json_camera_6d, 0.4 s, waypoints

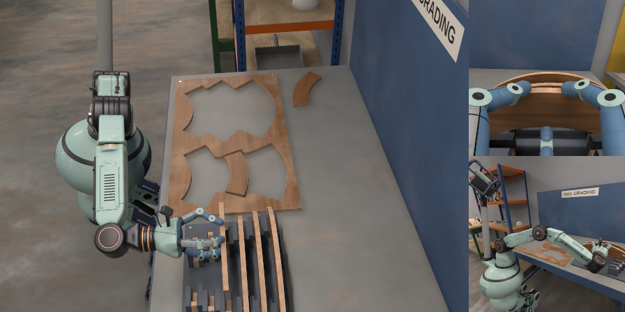R -35 188 1245, 100 -5 1, 5 93 -36, 59, tips 0 -30 145, 24 15 145, -47 27 146. Base. Camera 1115, -5 -76 -65
{"arm": {"position": [-0.035, 0.188, 1.245], "rotation": [-0.003, -0.362, -0.932, 0.049, 0.931, -0.362], "gripper": 0.059, "thumb": [0.000, -0.030, 0.145], "index": [0.024, 0.015, 0.145], "middle": [-0.047, 0.027, 0.146]}, "base": [0.000, 0.000, 0.000]}

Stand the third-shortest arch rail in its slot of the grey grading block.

{"arm": {"position": [-0.032, 0.205, 1.243], "rotation": [-0.023, -0.364, -0.931, 0.050, 0.930, -0.365], "gripper": 0.044, "thumb": [-0.001, -0.028, 0.145], "index": [0.015, 0.018, 0.143], "middle": [-0.025, 0.017, 0.143]}, "base": [0.000, 0.000, 0.000]}
